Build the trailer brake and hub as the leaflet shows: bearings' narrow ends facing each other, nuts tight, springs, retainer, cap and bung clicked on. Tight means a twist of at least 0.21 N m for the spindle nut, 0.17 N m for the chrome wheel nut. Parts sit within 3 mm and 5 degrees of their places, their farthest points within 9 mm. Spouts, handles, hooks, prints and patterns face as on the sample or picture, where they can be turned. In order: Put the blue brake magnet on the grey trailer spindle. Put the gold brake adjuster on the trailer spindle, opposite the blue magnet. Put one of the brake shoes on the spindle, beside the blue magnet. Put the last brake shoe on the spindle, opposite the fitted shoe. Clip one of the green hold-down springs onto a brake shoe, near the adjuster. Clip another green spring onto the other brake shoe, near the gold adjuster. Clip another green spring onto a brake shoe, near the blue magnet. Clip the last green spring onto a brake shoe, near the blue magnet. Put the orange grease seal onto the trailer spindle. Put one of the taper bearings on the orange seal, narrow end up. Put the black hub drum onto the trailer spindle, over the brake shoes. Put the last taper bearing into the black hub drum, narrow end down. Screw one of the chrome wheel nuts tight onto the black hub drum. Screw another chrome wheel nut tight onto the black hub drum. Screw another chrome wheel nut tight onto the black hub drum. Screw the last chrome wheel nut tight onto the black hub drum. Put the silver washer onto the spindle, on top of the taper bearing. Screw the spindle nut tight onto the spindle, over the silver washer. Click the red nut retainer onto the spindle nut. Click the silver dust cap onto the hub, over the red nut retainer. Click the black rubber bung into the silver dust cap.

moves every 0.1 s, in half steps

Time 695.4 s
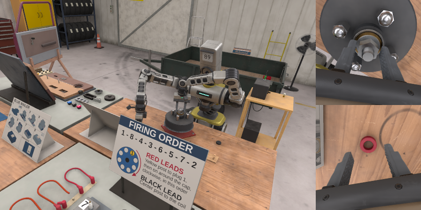C528 R479707549500600500507500600054e483635619 L549676558500600500400500509035e613598533

hold
hold
L500500500500504500500
L500502500500526500500
L500502500500554500500
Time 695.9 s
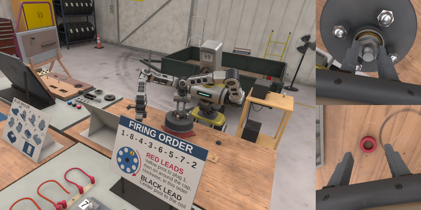C528 R479707549500600500507500600054e483635619 L549676558500600500401500516030e613599532

L500502500500584500500
L500502500500604500500
L500502500500612500500
L500502500500616500500
L500502500500616500500e492532474
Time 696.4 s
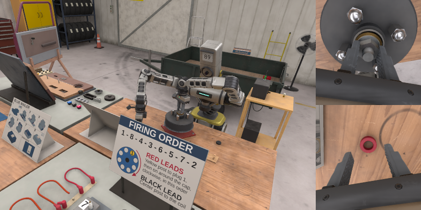C528 R479707549500600500507500600054e483635619 L549676558500600500456500590030e611608523

L500502500500614500500
L500502500500614500500
L500502500500614500500
L500502498500614500500
L500502498500614500500e493530484
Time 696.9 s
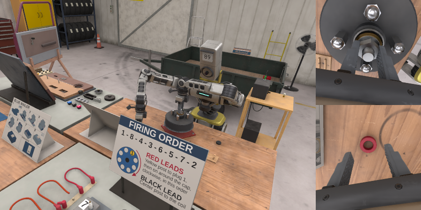C528 R479707549500600500507500600054e483635619 L549676559500600500559500581030e608617518

L500502498500614500500
L500502498500614500500
L500502498500614500500
L500502498500614500500
L500502498500614500500e493524493
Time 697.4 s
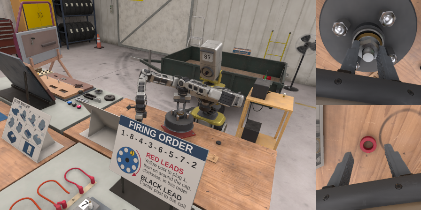C528 R479707549500600500507500600054e483635619 L549676559500600500599500485030e606626514

L498502498500614500500
L498502498500616500500
L498502498500614500500
L498502498500614500500
L498502498500614500500
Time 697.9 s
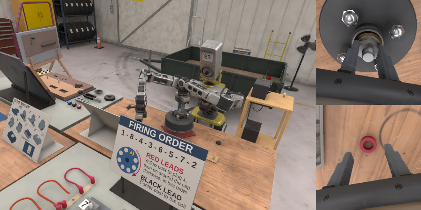C528 R479707549500600500507500600054e483635619 L549676559500600500533500406030e604633513

L498502500500614500500
L498502500500610500500e496514499
L498502500500590500500
L498502500500566500500
L498502500500536500500
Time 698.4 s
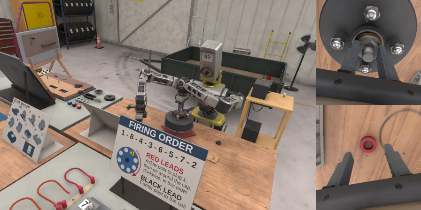C528 R479707549500600500507500600054e483635619 L549676558500600500446500416030e603637513

hold
hold
L498502500500500500511
hold
hold
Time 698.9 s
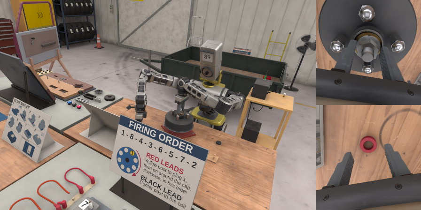C528 R479707549500600500507500600054e483635619 L549676558500600500442500419041e602637513

hold
L500500502500494500500
L500498502500472500500
L500498500500448500500
L500498498500420500500
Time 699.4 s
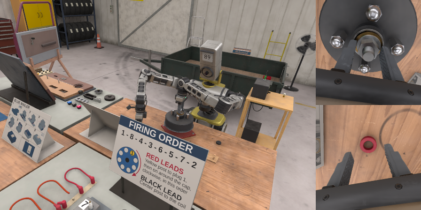C528 R479707549500600500507500600054e483635619 L549676559500600500460500408041e603636513

L500500500500398500500
L500500500500390500500
L500500500500388500500
L500500500500388500500e510474502
L500500500500388500500
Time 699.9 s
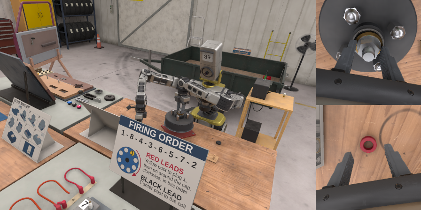C528 R479707549500600500507500600054e483635619 L549676558500600500557500418041e604630513

L502500500500388500500
L500500500500388500500
L500498500500388500500
L500498500500388500500e511470508
L500500500500388500500
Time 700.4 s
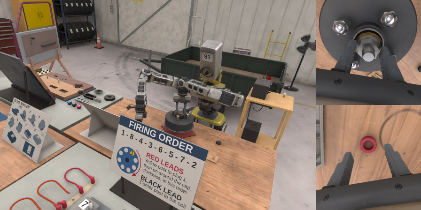C528 R479707549500600500507500600054e483635619 L549676559500600500599500511041e606623515

L500500500500388500500
L500500500500388502500
L500500500500388502500e512466514
L500500500500388500500
L500500500500388500500
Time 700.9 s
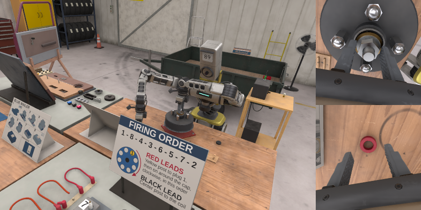C528 R479707549500600500507500600054e483635619 L549676558500600500538500592041e609615519

L500500500502388500500
L500500500502388500500
L500500500500388500500e507462528
L500500500498388500500
L500500500500388500500
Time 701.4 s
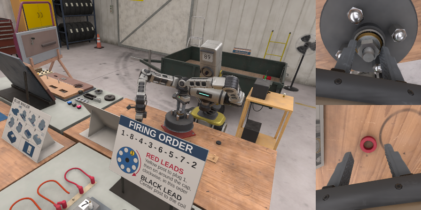C528 R479707549500600500507500600054e483635619 L549676558500600500437500578041e611606525

L500500500500392500500
L500500500500408500500
L500500500500428500500
L500500500500456500500
L500500500500478500460
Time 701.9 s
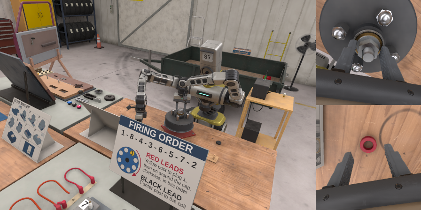C528 R479707549500600500507500600054e483635619 L549676558500600500401500513041e613600532

hold
hold
hold
L500500500500504500500
L500500500500526500500
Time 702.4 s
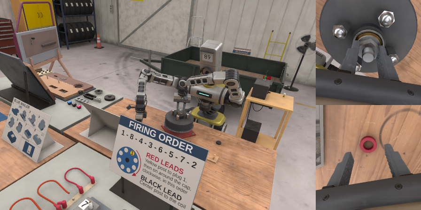C528 R479707549500600500507500600054e483635619 L549676558500600500400500510030e613599532

L500502500500556500500
L500502500500584500500
L500502500500604500500e493528470
L500502500500614500500
L500502500500616500500
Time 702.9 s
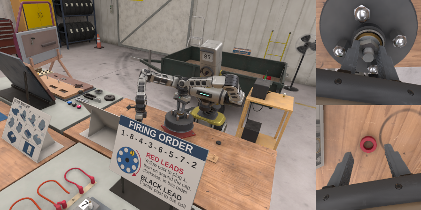C528 R479707549500600500507500600054e483635619 L549676558500600500439500579030e611606525

L500502500500616500500
L500502500500614500500
L500502500500614500500
L500502500500616500500e493530484
L500502498500616500500
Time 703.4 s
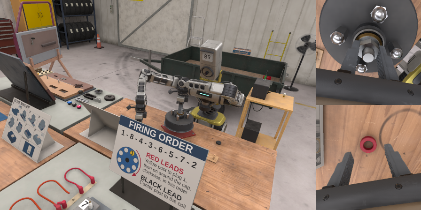C528 R479707549500600500507500600054e483635619 L549676559500600500543500590030e609616518

L500502498500614500500
L500502498500614500500
L500502498500616500500
L500502498500616500500
L500502498500616500500e493524493
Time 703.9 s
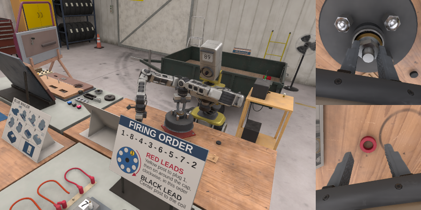C528 R479707549500600500507500600054e483635619 L549676559500600500600500503030e606625515

L500502498500616500500
L498502498500614500500
L498502498500614500500
L498502498500616500500
L498502498500616500500
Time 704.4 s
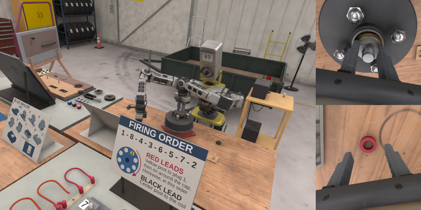C528 R479707549500600500507500600054e483635619 L549676559500600500548500412030e604632513

L498502498500610500500
L498502500500590500500
L498502500500566500500e498506500
L498502500500536500500
L498502500500514500500
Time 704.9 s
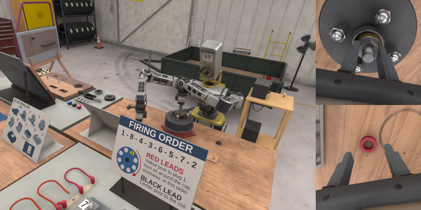C528 R479707549500600500507500600054e483635619 L549676559500600500479500402030e603635513

hold
hold
R498510500 L498502500500502500514
R498522500
R498532500
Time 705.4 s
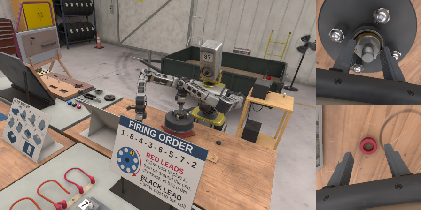C528 R479709549500600500507500600054e483636619 L549676558500600500477500403044e603636513

R498538500
R500532500
R500522500
R500512500
hold
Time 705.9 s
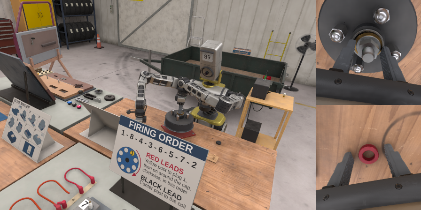C528 R479717549500600500507500600054e482639618 L549676558500600500477500403044e603636513

hold
hold
R500498500500500500460
R500498500500500500460
R500500500500500500460
R500500500500500500468
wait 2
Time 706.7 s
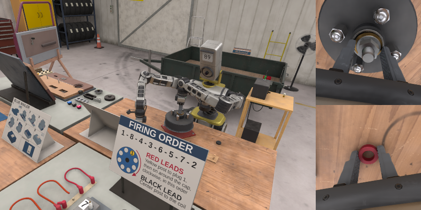C528 R479717549500600500507500600031e482639618 L549676558500600500477500403044e603635513

R500492500 L500492500
R500478500 L500476500
R504458501 L504462499500498500500
R512438502 L513454494500494500500e518456503
R528424503500496500500 L536464482499482496500e538452491
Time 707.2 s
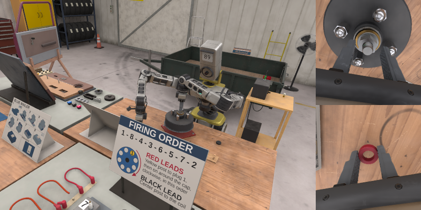C528 R480708549500600500507500600031e483636620 L550669558501600500479500402044e605630513

R546420504500494500500 L567488467499466492500e558476470
R562424507502494500500 L587512459500456490500
R572430509502492500500 L591528455500454490500
R577436512500492500500 L589536459502454490500
R581442512500492498500 L586540461502456490500
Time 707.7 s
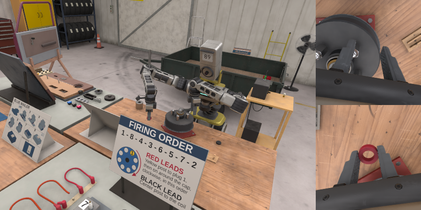C528 R497687552499600500500500600031e485627623 L572672547508600502518500402044e624630503

R585446511500490498500e517464495 L586542461502456490512e591522469
R588450510500490498500e520460489 L586544461504456491500e596524474
R587452512500492500500 L586544463506458491500e599532481
R587452512500492500500 L584544462506458491500e603532490
R589454512502490498500 L582548462506458491500
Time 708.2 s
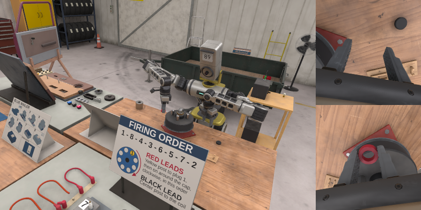C528 R521673555499600499492501600031e490616620 L596685537514598510556501417056e651638497

R589456512502490498500 L580550463505460493500
R589460512500490498500 L573554464505462493500
R589466512500490500500 L566558469505464493500
R576482509500492500500 L553556477503472494500
R554502506500494498500 L533548486502484498500
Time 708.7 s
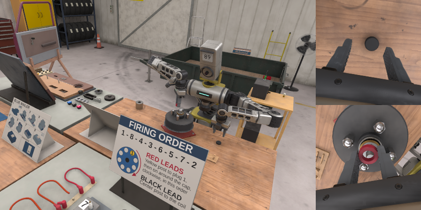C528 R545664558499600500482500598031e499607613 L615700528515597521581500442056e677649501

R530514505 L514536492500494500500
R510514502 L503520496
L500508500500500500500
R500504500
R500502500
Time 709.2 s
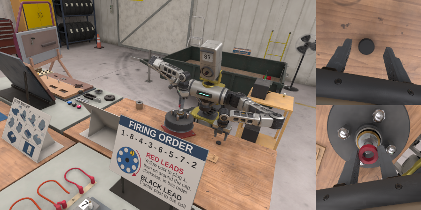C528 R549666558500600500481500598031e499607611 L617705527514597522583500444056e680651502

L498500500
hold
R500504498
R500510498
R500514500
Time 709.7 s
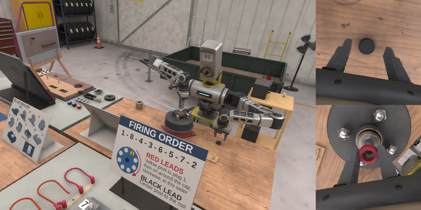C528 R549667558500600500481500598031e499607610 L617705527514597522583500444056e680651502

R500516500
R498514500
R498514500
R500514500
R500514500
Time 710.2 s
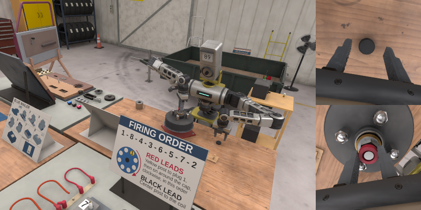C528 R549671558500600500481500598031e499608609 L617705527514597522583500444056e680651502

R500510500
hold
hold
R500504500500500500510
hold
hold
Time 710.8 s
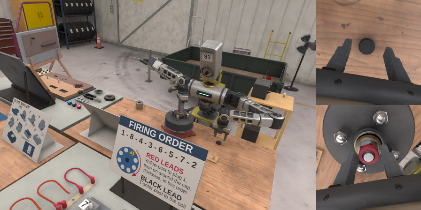C528 R549673558500600500481500598041e498609609 L617705527514597522583500444056e680651502

hold
R500492500
R500478498
R500476498
R500486500
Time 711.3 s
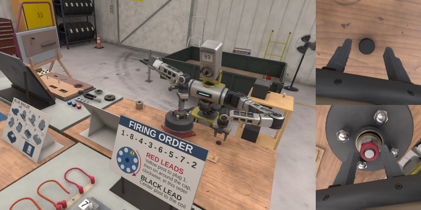C528 R549669558500600500481500598041e499608610 L617705527514597522583500444056e680651502

hold
hold
R500500500500500500482
hold
hold
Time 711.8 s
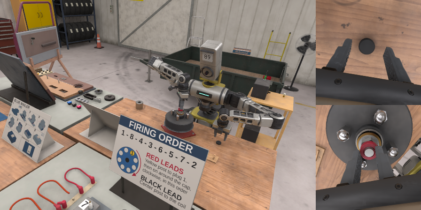C528 R549669558500600500481500598023e499608610 L617705527514597522583500444056e680651502

hold
hold
R500508500
R500514500
R500518500
R500524500
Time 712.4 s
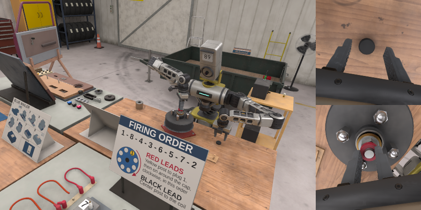C528 R549670558500600500481500598023e499608610 L617705527514597521583500444056e680651502

R500528500e501502496
R500532502
hold
R500530502
R500516500
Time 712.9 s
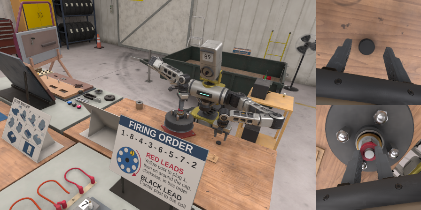C528 R549670558500600500481500598023e499607610 L617705527514597521583500444056e680651502

R500504500500500500518
R500498500
hold
R500506498
R500514502
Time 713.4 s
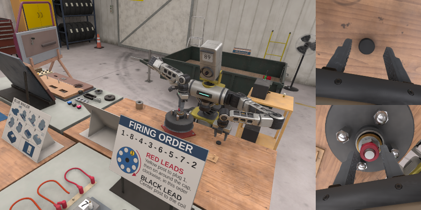C528 R549671558500600500481500598041e499607610 L617705527514597522583500444056e680651502

R500512502
R500506500
hold
hold
R500500500500500500460
hold
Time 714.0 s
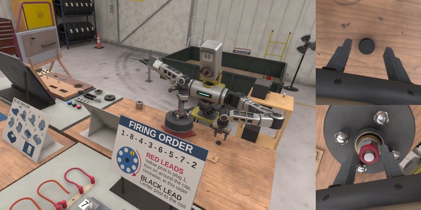C528 R549672558500600500481500598035e499608610 L617705527514597522583500444056e680651502

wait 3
R500498498
R500496498
hold
hold
R500496498500500500510
hold
hold
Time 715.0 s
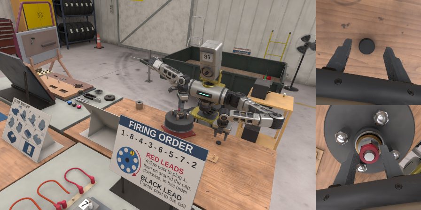C528 R549672558500600500481500598041e499608610 L617705527514597522583500444056e680651502

hold
hold
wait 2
R500484500
R498466502
R487454514500502500500
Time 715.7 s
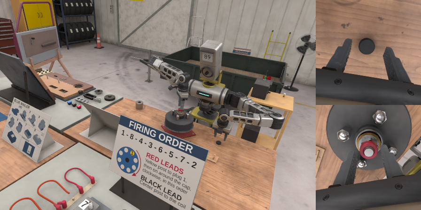C528 R548667559500600500481500598041e499607611 L617705527514597522583500444056e680651502

R473454528500506500500
R450470550500510500500
R433492567500512500500
R424508574500514500500
R423518576500514500540e468556600
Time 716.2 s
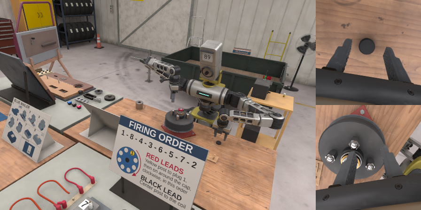C528 R532663575501600500492500600041e491613631 L617705527514597522583500444056e680651502

R425524576502514502540
R426526574502516502540
R424528574502516500511
R424528574502514500500
R424528574500514502500
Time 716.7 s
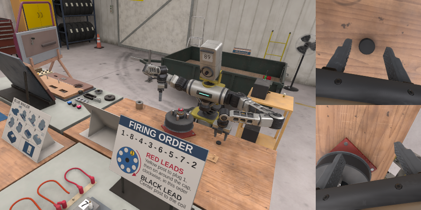C528 R512670595501600500506500600085e487636657 L617705527514597522583500444056e680651502

R431528569500514502500
R453520546502508500500
R476510520502504500500
R486504510
R488504512502502502500e505510509
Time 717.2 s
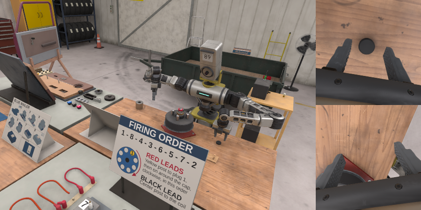C528 R502674604501600500512500599085e490651668 L617705527514597522583500444056e680651502

R488504512e505510509
R490504510500502500500
R490502512500504500500e508506512
R488502512
R488504510
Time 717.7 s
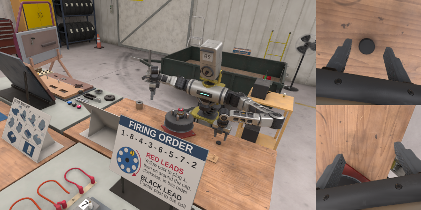C528 R499675608500600500514500599085e492653671 L617705527514597522583500444056e680651502

R490504510500502500500
R490504512500504500500
R490504512
R490504510500502500500
R478508518500504500500
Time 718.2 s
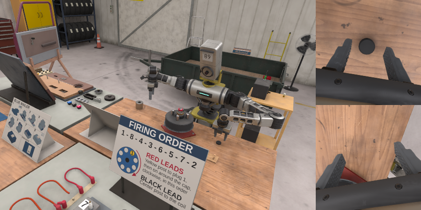C528 R496676611500600500516500599085e495654675 L617705527514597522583500444056e680651502

R453518545500508500500
R435528566500512500500
R428534572500514500500
R428538571502514500500
R433544567502512502500
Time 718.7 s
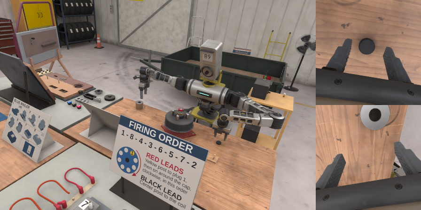C528 R478684629501600500528500596085e506659687 L617705527514597522583500444056e680651502

R443550557500510502500
R461548538500508502500
R478540518e537384523 Le500500498
R493526507
R498516502
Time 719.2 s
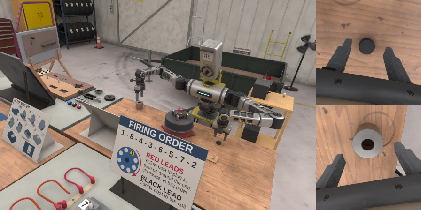C528 R471694636500600500532500595085e515649693 L617705527514597521583500444056e680651502

R498510500
hold
hold
hold
R502516498
R502534498
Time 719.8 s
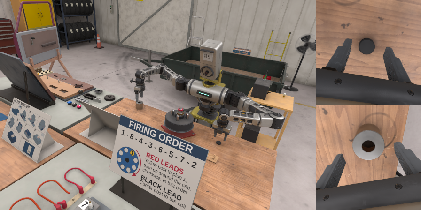C528 R471696636500600500532500595085e515645693 L617705527514597522583500444056e680651502

R500548500
R500552500
R500546500
R500536500
R500520500
